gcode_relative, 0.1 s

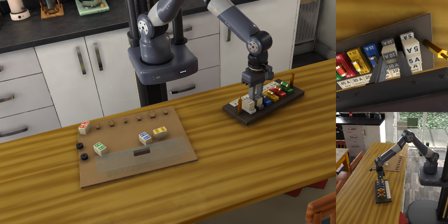R 544 254 63, 0 0 -100, 27 -96 1, 25. Base. Camera 1523 -341 823, -79 20 -58, 30 95 -9

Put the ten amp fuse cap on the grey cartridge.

G91 G1 X0.1 Y-0.5 Z0.0 A-0.1 B0.1 C0.2 S0.0
